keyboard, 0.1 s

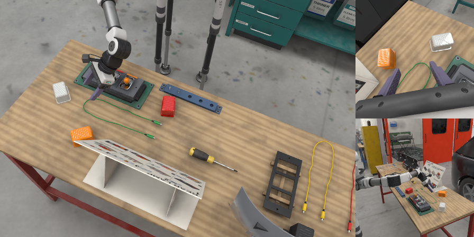R -265 976 698, -55 79 -26, -44 -1 90, 70. Base. Camera 1106, 7 86 51, 100 -8 0

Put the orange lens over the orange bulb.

> a1 f2 s22 e1 j1
